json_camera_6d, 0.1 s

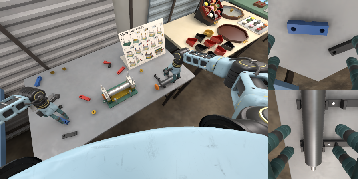R 277 -99 790, -1 47 88, -53 -75 40, 61, tips 18 -39 131, 19 39 131, -19 38 131, -19 -38 131. L -486 168 637, -8 65 75, 95 29 -15, 107, tips 18 62 131, 19 -62 131, -19 -62 131, -19 62 131. Base. Camera 742, 0 -47 -88
{"right": {"position": [0.277, -0.099, 0.790], "rotation": [-0.847, 0.465, -0.257, -0.531, -0.749, 0.396], "gripper": 0.061, "thumb": [0.018, -0.039, 0.131], "index": [0.019, 0.039, 0.131], "middle": [-0.019, 0.038, 0.131], "ring": [-0.019, -0.038, 0.131]}, "left": {"position": [-0.486, 0.168, 0.637], "rotation": [0.316, -0.700, 0.641, 0.945, 0.291, -0.147], "gripper": 0.107, "thumb": [0.018, 0.062, 0.131], "index": [0.019, -0.062, 0.131], "middle": [-0.019, -0.062, 0.131], "ring": [-0.019, 0.062, 0.131]}, "base": [0.000, 0.000, 0.000]}

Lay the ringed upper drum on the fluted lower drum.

{"right": {"position": [0.277, -0.099, 0.790], "rotation": [-0.847, 0.465, -0.257, -0.531, -0.749, 0.397], "gripper": 0.061, "thumb": [0.018, -0.039, 0.131], "index": [0.019, 0.039, 0.131], "middle": [-0.019, 0.039, 0.131], "ring": [-0.019, -0.039, 0.131]}, "left": {"position": [-0.504, 0.191, 0.649], "rotation": [0.355, -0.680, 0.641, 0.930, 0.326, -0.170], "gripper": 0.108, "thumb": [0.018, 0.062, 0.131], "index": [0.019, -0.062, 0.131], "middle": [-0.019, -0.062, 0.131], "ring": [-0.019, 0.062, 0.131]}, "base": [0.000, 0.000, 0.000]}
